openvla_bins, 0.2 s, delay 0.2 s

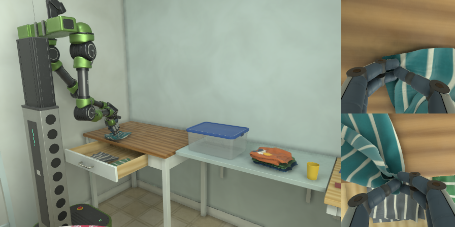R -456 163 2017, 20 87 45, 79 13 -60, 0, tips 0 -5 141, 12 7 144, -12 7 144. L -505 164 2295, 12 98 16, 77 1 -64, 0, tips 0 2 136, 12 -7 141, -12 -8 141. Base. Camera 1400, -2 -98 -20

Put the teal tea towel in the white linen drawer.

128 128 128 128 128 128 0 128 128 128 128 128 128 128 128 128 128 128 128 128 128 128 7 128 130 129 128 128 129 128 127 129 128 128 128
